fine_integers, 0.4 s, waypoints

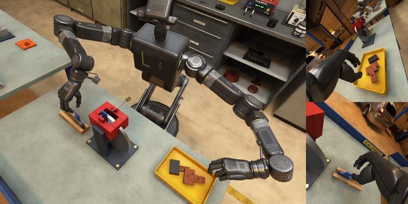R 567 -168 158, 1 1 -100, 99 -15 1, 21, tips 15 29 124, 23 65 125, 6 65 125, -10 40 66, -21 39 60. L 495 506 141, 14 -34 -93, -35 86 -37, 21, tips 15 -29 124, 24 -65 125, 6 -65 125, -10 -40 66, -21 -39 60. Base. Camera 882 351 828, -62 -25 -74, -48 87 10
56688,-16805,15751,23817,20472,164,2072,1519,2911,12433,2334,6495,12531,606,6470,12547,-990,4005,6606,-2130,3893,5969,49494,50646,14089,-5842,29585,-5705,2063,1484,-2890,12433,2363,-6454,12505,642,-6451,12496,-991,-4029,6585,-2147,-3939,5968,0,0,0

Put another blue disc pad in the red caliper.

56614,-17102,10015,23824,20457,96,2076,1515,2921,12433,2332,6502,12530,604,6477,12544,-991,4006,6609,-2089,3926,5896,49501,50673,14087,-5845,29585,-5704,2055,1469,-2902,12433,2366,-6518,12486,643,-6534,12500,-993,-4033,6600,-2131,-3948,5931,-3,-1,0
